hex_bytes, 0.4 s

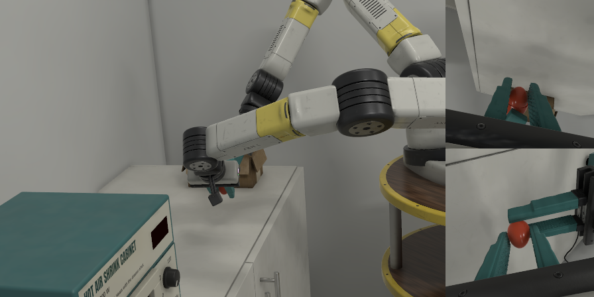R -42 532 1572, -45 72 -53, -13 -64 -76, 31. L -45 557 1550, 13 64 76, -99 0 17, 25. Camera 642, -2 28 96, 100 8 0

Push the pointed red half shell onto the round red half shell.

8057FB7FE8008008006E8805806804800800800DAD
